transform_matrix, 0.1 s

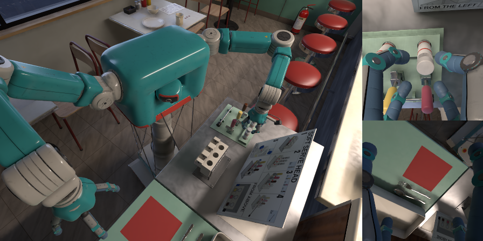R 359 -477 1199, 0 0 -100, 0 100 0, 126, tips 0 -73 123, 72 0 123, 0 72 123, -72 0 123. L 413 233 972, 0 0 -100, 82 -58 0, 45, tips 0 29 123, 30 0 123, 0 -30 123, -30 0 123. Base. Camera 578 -403 1699, -44 43 -79, 66 75 4
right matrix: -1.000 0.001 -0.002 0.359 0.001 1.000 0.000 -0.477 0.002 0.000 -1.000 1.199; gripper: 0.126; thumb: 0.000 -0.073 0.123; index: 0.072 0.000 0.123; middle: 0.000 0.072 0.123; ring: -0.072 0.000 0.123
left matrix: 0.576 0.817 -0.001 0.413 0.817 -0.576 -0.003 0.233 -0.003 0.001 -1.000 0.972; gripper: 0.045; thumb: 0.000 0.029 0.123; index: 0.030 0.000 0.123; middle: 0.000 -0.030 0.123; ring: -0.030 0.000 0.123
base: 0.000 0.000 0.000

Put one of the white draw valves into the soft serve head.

left matrix: 0.576 0.818 -0.001 0.413 0.818 -0.576 -0.004 0.233 -0.003 0.001 -1.000 0.958; gripper: 0.024; thumb: 0.000 0.016 0.123; index: 0.018 0.000 0.123; middle: 0.000 -0.018 0.123; ring: -0.018 0.000 0.123
